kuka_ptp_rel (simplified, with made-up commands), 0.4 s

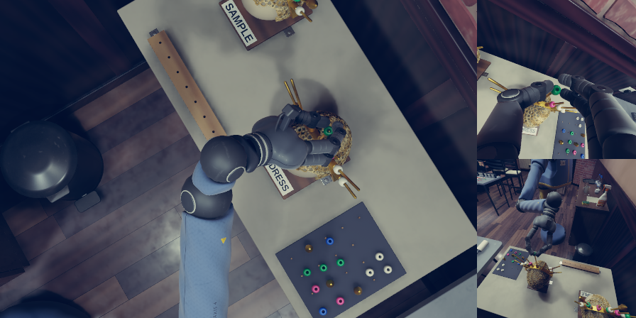R joints 17 49 6 96 32 -92 89, 737 -917 382, 27 -74 -62, -74 -57 36, 9, tips 0 -17 176, 15 12 176, -15 17 178. Torso joints 786. Base. Camera 575 -757 1520, 9 1 -100, -2 -100 -1

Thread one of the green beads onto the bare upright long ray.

PTP_REL {A1 -0.46, A2 -0.45, A3 0.01, A4 -0.35, A5 0.24, A6 0.83, A7 0.04}
GRIP(0.0)
SET_thumb({thumb_x 0.0, thumb_y -2.9, thumb_z 1.5})
SET_index({index_x 0.0, index_y 1.5, index_z 1.4})
SET_middle({middle_x 0.0, middle_y 2.1, middle_z 1.0})
